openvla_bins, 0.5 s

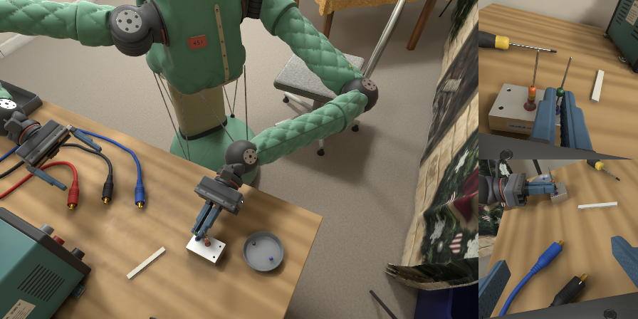R -386 16 733, 83 55 6, -46 75 -46, 110. L -93 166 706, -48 83 -29, -86 -38 34, 7. Camera 704, -4 -61 -79

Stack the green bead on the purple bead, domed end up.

128 128 128 128 128 128 255 128 128 128 128 128 128 51
